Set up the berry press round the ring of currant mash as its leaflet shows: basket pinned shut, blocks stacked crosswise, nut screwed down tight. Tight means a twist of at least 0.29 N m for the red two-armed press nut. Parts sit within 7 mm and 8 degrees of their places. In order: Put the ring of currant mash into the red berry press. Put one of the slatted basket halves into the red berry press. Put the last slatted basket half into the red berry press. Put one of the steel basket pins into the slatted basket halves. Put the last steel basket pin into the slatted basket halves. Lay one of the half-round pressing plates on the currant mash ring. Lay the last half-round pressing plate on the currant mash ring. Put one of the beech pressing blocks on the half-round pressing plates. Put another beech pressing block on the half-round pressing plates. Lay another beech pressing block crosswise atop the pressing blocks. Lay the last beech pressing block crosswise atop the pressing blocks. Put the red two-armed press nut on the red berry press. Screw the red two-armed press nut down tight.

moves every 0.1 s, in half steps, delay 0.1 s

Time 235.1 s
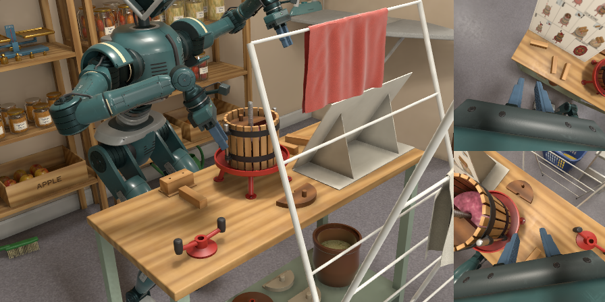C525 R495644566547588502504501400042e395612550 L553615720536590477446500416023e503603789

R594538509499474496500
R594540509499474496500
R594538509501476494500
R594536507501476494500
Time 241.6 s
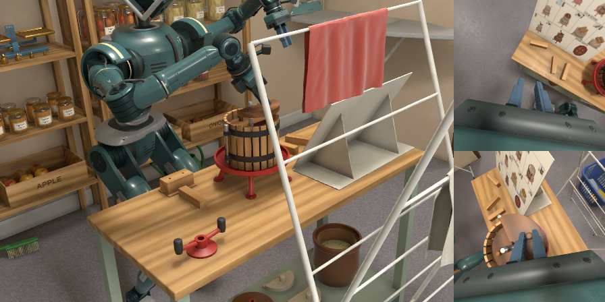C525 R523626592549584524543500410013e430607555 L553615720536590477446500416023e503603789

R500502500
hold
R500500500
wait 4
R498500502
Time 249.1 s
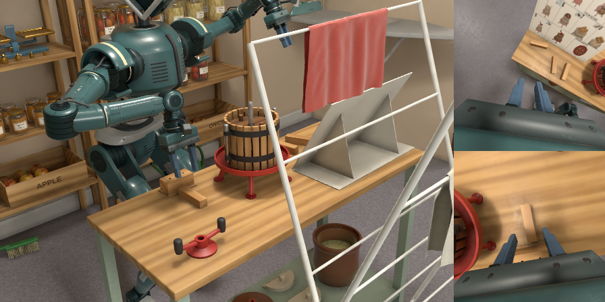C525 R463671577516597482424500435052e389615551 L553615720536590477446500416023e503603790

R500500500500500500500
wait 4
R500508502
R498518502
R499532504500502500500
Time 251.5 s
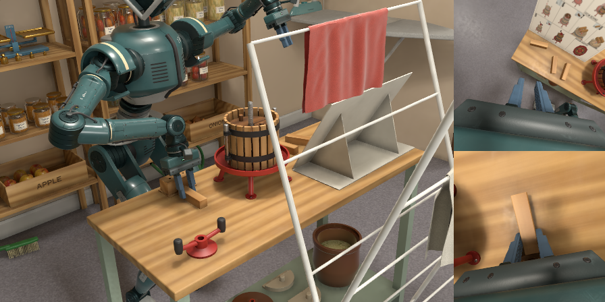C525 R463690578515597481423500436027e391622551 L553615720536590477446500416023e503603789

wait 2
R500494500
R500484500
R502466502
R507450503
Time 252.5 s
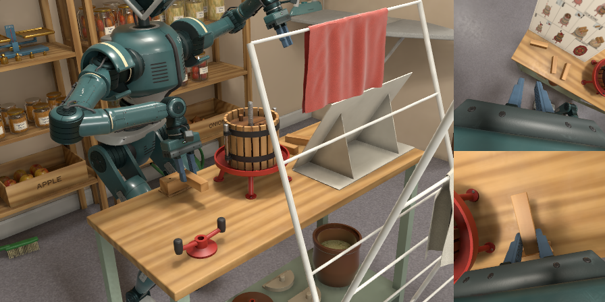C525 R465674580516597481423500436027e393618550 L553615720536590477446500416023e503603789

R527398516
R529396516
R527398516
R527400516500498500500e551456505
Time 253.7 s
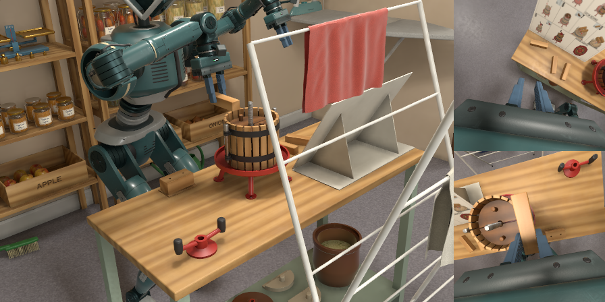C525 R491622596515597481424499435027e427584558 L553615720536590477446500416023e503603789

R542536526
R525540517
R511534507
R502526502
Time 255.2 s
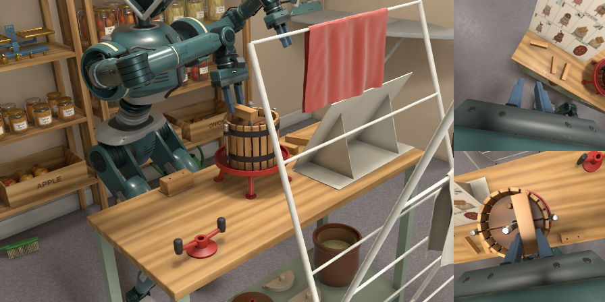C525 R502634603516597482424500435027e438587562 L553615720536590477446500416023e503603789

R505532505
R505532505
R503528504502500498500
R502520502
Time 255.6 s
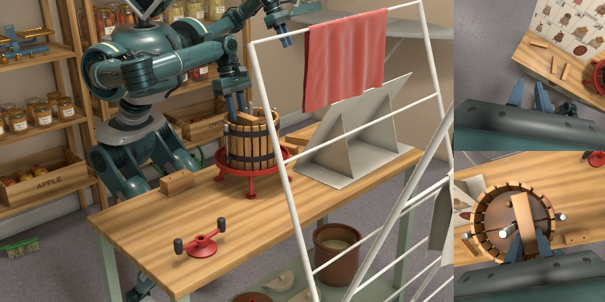C525 R503641604516597482424500435027e440590562 L553615720536590477446500416023e503603789

R500512500
R500506500
hold
R500504500
hold
hold
R500500500
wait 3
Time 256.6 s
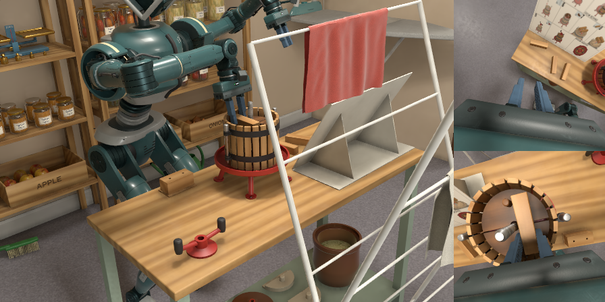C525 R503643604516597482424501435027e440592562 L553615720536590477446500416023e503603789

R500500500500500500514
R500500500500500500509
hold
hold
hold
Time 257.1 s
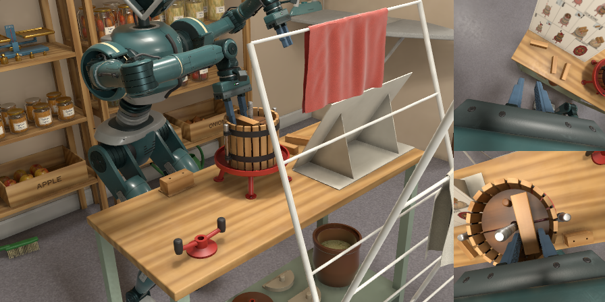C525 R503643604516597482424501435036e440592562 L553615720536590477446500416023e503603789

hold
R500492500 L499508490500500500529
R500484500 L495520480500502500500
R500468500 L491536465
R500452500 L489548449500504500500
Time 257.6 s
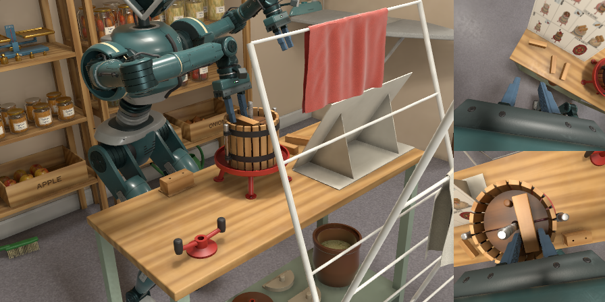C525 R503640604516597482424501435036e440591562 L552618717536590477445500416042e504603789

R502436500 L485560436
R500430498 L482570428500504502500
R491434493498498500500 L481572426500506502500
R480446485498494500500 L481572424500506500500
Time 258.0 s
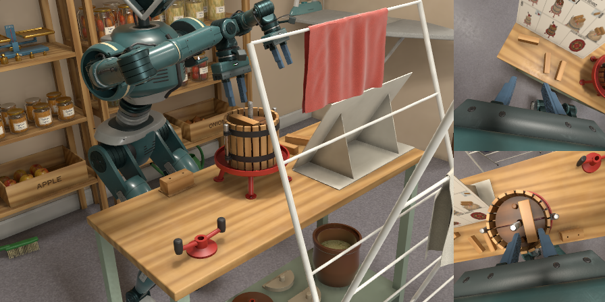C525 R503626604517597482424501435036e439586563 L549632703534591476443500418052e510605785

R464464473498488498500 L481572424500504500500
R448482461495484497500 L481572424500504500500
R432496451495480495500 L481572424498506500500
R423506444495476495500 L481572424498506502500
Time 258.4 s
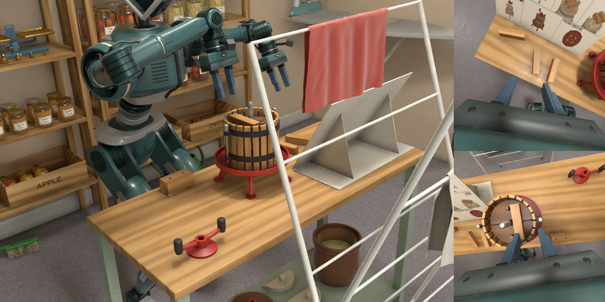C525 R493620597520596481431501428036e430583559 L545648686533591476440501420052e521613774

R419510443495476495500 L481572424500504502500e541542432
R419510443495476495500 L481570426500504500500
R419510443495476495500 L484562434500504500500
R419510443495476495500 L486554445500504500500
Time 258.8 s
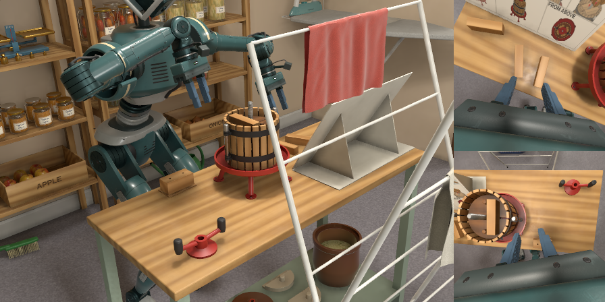C525 R476622585529594482445501416036e406590551 L541663670531591474437500422052e530622759

R421510445495476493500 L490540461
R422510446497476492500 L494524475500502500500
R428508452497478494500 L496512488
R439508458497482496500
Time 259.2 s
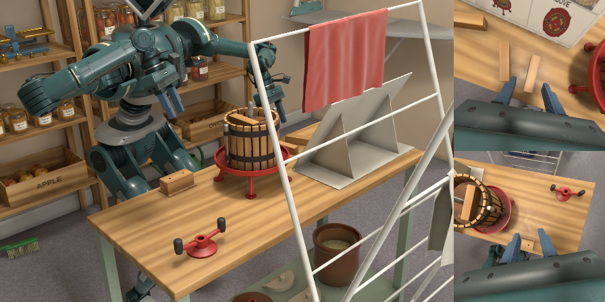C525 R458624573537592485461501408036e377600553 L539671662531592474436500424052e532629750

R457506470497488496500 L500500500
R473504482500492498500
R486502490500496500500
hold
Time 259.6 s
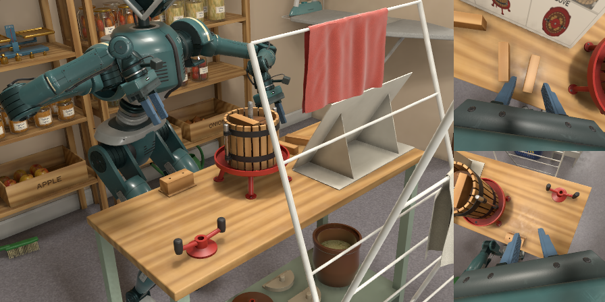C525 R450625567540591487469500405036e361605560 L539671662531592474436500424052e532629750

hold
hold
L500508498
L499518496500502500500
L497532494500504500500
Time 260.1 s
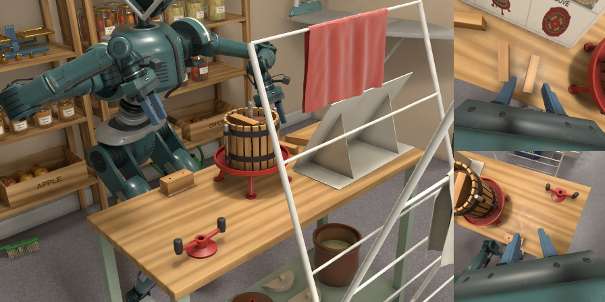C525 R450625567540591487469500405036e360605561 L539672662531591474436500424052e532629749

L497544492
L497552492498502500500
L499554494498502500500
L500548498
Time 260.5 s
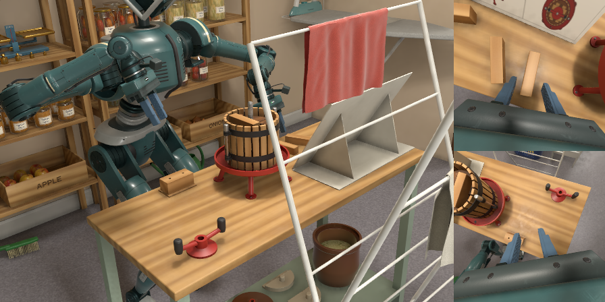C525 R450625567540591487469500405036e360605561 L539681660530591473434500425052e531633749

L500538500
L498524500
L498512500
L500504500
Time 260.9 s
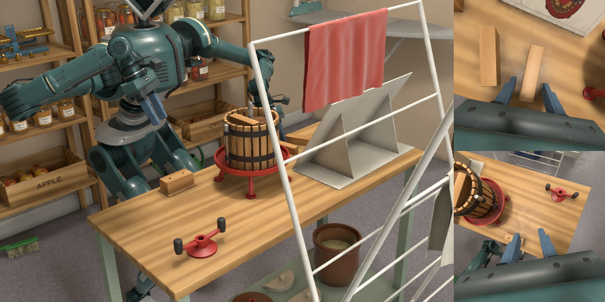C525 R450625567540591487469500405036e360605561 L538689660530591473433499425052e530637749

hold
hold
L500500500500500500460
L500500500500500500460
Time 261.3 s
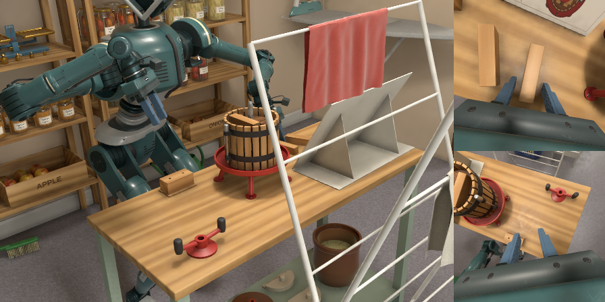C525 R450625567540591487469500405036e360605561 L538690660530591473433500425052e529637749

L500500500500500500460
L500500500500500500460
L500500500500500500466
hold
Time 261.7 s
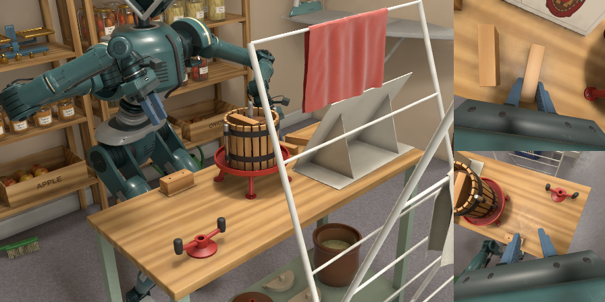C525 R450625567540591487469500405036e360605561 L538690660530591473433500425028e529637749

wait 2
L500494500
L500484500
L500470498
L499456494
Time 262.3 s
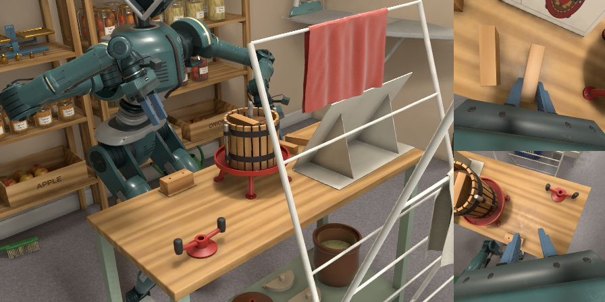C525 R450625567540591487469500405036e360605561 L538688660530591473433499425027e530636749

L494438487500502500500
L492422483500504500500e519470477
L491412477500504500500
L488408473500504500500
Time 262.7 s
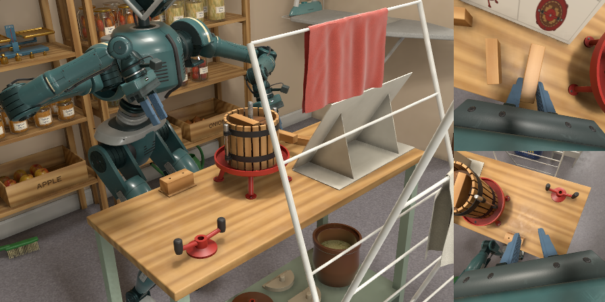C525 R450625567540591487469500405036e360605561 L537675658530591472432499426027e532632746

L486406472502504500500
L486404470500504500500
L486404470500504500500
L486406470500504500500
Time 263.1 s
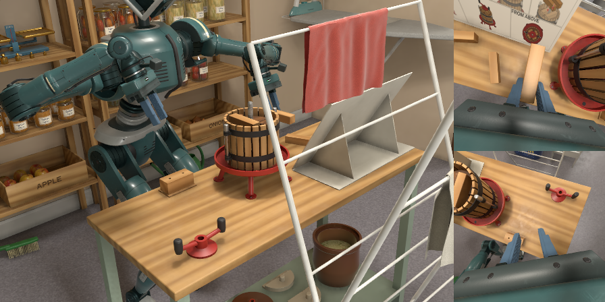C525 R450625567540591487469500405036e360605561 L534655651529591471430500428027e537625736

L486406470500504500500e516438453
L486406470500504500500e512422460
Re500498500 L483416464500504500500e506416459
L479430454500504500500e499418452
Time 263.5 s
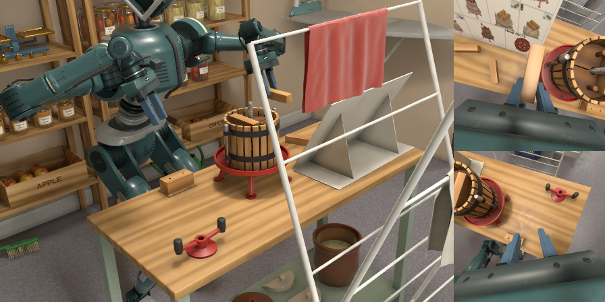C525 R450625567540591487469500405036e360605561 L531634645528591471428500430027e540612726

L473450441500504500500e494430442
L466468430500504500500
L460486419498504500500
L460498415498504500500
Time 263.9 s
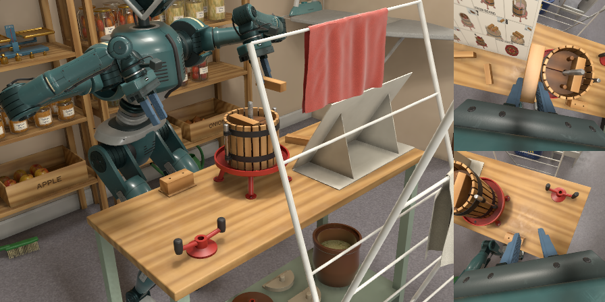C525 R450625567540591487469500405036e360605561 L525622633527592470426500433027e539597713

L465512426498504498500
L471524441498504498500
L481534462
L489538477
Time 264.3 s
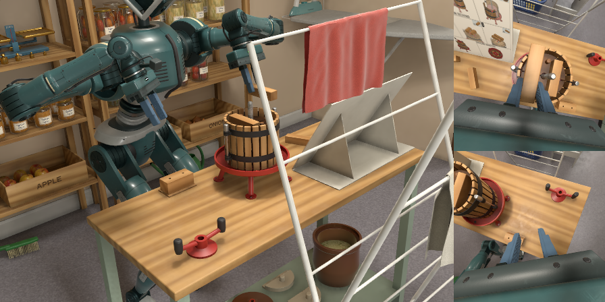C525 R450625567540591487469500405036e360605561 L517624616527591469424500435027e535597697

L497534490
L498526498
hold
L500504502
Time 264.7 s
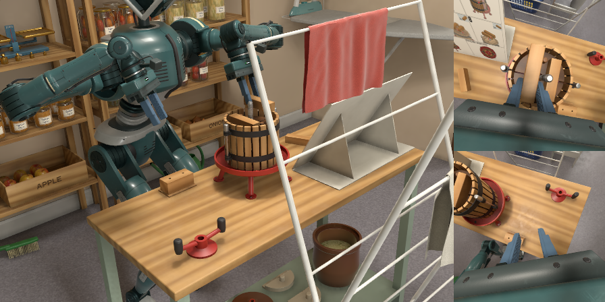C525 R450625567540591487469500405036e360605561 L516631613527591469424500435027e535600695

hold
L500500500
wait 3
L498504498
L498512498
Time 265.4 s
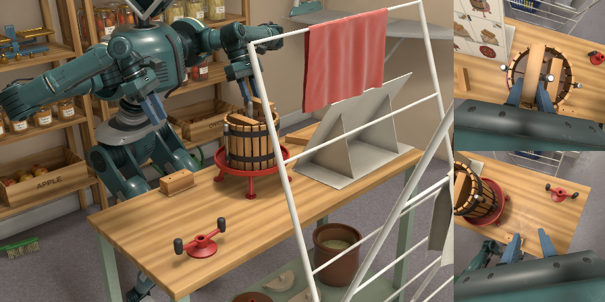C525 R450625567540591487469500405036e360605561 L516632614527591469424500435027e535601695

L496520499
L493526497
L493530497
L493532497
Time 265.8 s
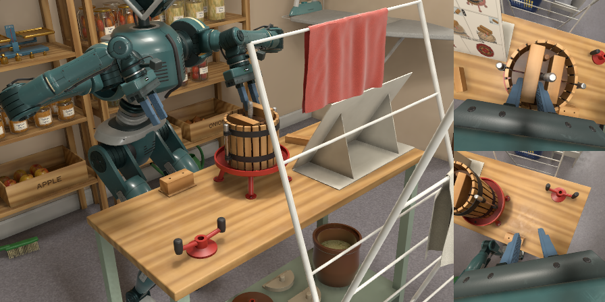C525 R450625567540591487469500405036e360605561 L515637613527591469424500435027e535603694

L496528499
L498520498
L500512500
L500506500
